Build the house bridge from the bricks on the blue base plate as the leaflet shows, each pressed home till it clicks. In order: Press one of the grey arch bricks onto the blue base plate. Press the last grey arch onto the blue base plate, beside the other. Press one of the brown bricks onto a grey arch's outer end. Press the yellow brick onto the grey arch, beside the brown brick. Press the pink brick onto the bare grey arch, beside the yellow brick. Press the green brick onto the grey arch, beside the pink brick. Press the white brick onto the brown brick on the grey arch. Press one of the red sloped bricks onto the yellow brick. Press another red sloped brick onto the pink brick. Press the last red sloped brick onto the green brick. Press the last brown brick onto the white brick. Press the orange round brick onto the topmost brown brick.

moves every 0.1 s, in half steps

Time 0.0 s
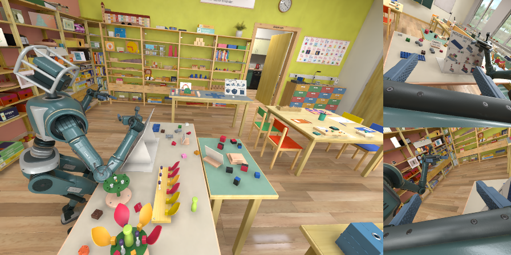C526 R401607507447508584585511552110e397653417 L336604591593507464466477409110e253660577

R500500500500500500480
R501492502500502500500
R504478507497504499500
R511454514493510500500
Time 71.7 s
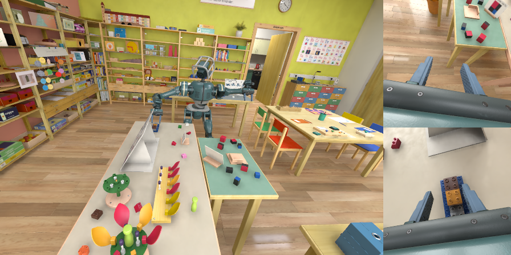C526 R432654588504571430400499493058e414627698 L650596634494566425400500509056e676595737

R533430493497502499500
R522444498
R509464503
R502484503
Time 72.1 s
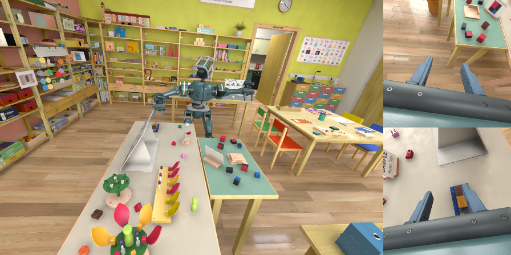C526 R437642587503570429400499494058e415625694 L650596634494566425400500509056e676595737

hold
hold
R500500500 B501500501
B508502509
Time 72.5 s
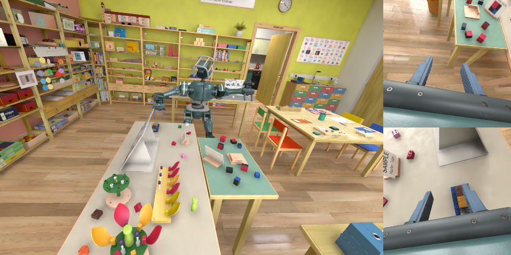C526 R437641587504570429400499494058e415625694 L650595634494566425400500508056e676595737

B521505524
R502502496 B535509540
B546513552
B552515559
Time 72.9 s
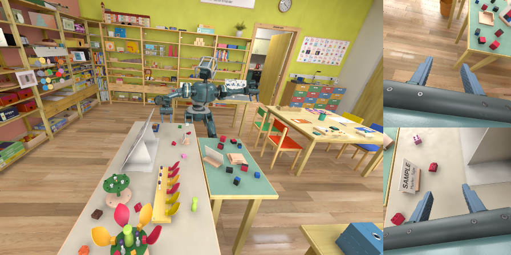C526 R464641558513570430402499481058e425625667 L668596633504566425400501495056e679595738

B555515562
B553515560
B546513553
B535510542
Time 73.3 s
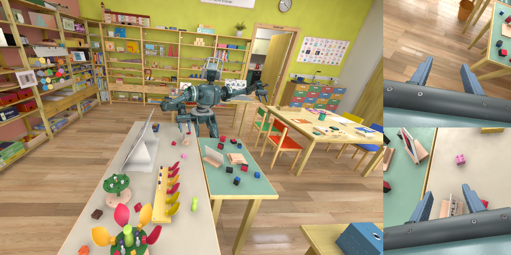C526 R500641528524571433406499466058e447625624 L690596634516566427402500479056e685595741

B523506528
hold
hold
hold
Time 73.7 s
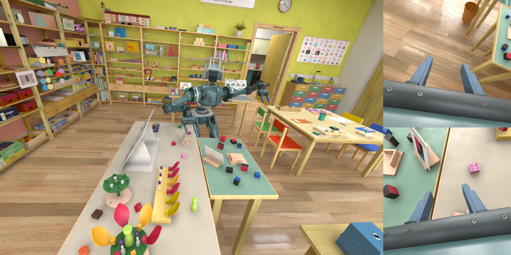C526 R511641521527570434408499461058e455625614 L696595636519566427403500474056e686595742

hold
hold
hold
R496506486
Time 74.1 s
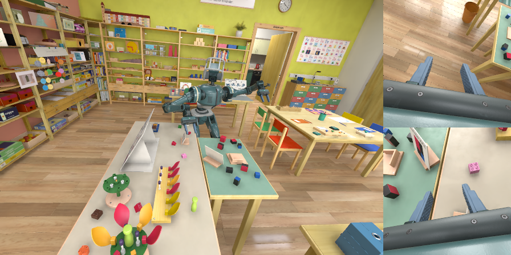C526 R511641520527570434408499461058e454625614 L696596636519566427403500474056e686595742

R490514470
R482524447497502499500
R477532427496504498500
R473540415496504498500
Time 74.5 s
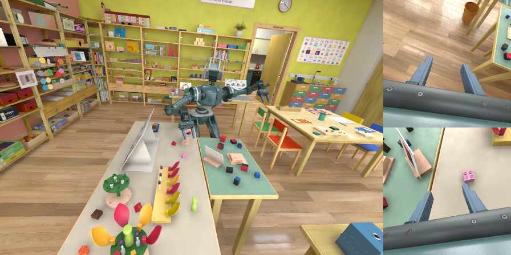C526 R507647507527569433407500463058e460629610 L696596636519566427403500474056e686595742

R471542411
R472540413497504499500
R476536418496504498500
R481526438
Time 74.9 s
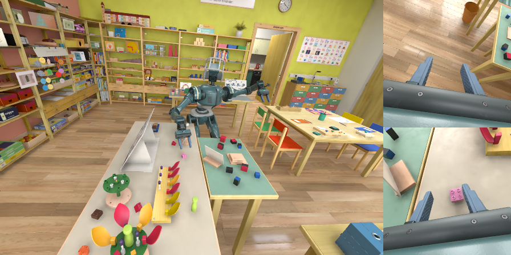C526 R502655491526568431407500464058e473632600 L696596636519566428403500474056e686595742

R488516463497502499500
R494508483
hold
hold
hold
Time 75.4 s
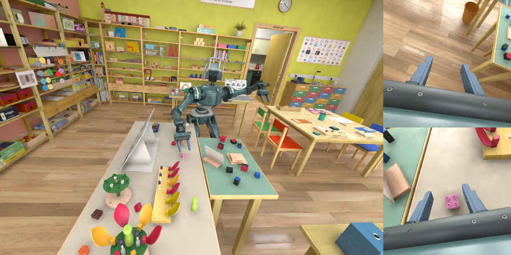C526 R500658486526567430406500465058e477631597 L696596636519566428403500474056e686595742

hold
hold
R496498500
hold
R498500501
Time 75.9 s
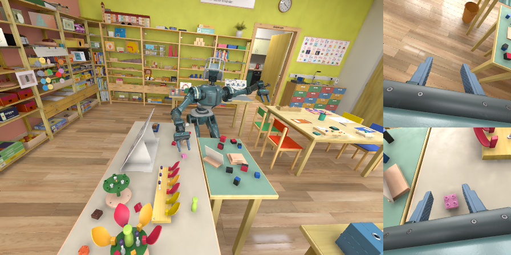C526 R500657486526567430406500465058e477631597 L696596636519566428403500474056e686595742

hold
hold
R498514501500498500492
R498528504500496500488
R498542504500496500500
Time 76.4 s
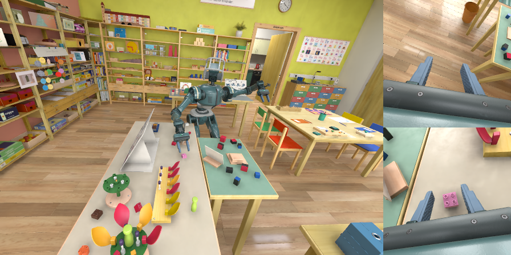C526 R499660486527567431407500464050e476632598 L696596636519566428403500474056e686595742

R499546503500496500500
R501536502
R500520500
R500508500
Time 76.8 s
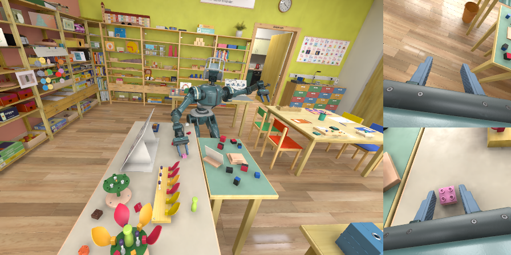C526 R499668487528567431407500462046e477635599 L696596636519566427403500474056e686595742

hold
hold
R500500500500500500460
R500500500500500500460
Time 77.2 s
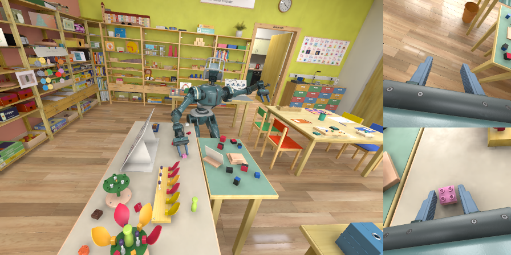C526 R499668487528567431407500462038e477635599 L696596636519566428403500474056e686595742

R500500500500500500460
R500500500500500500466
hold
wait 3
R500490500
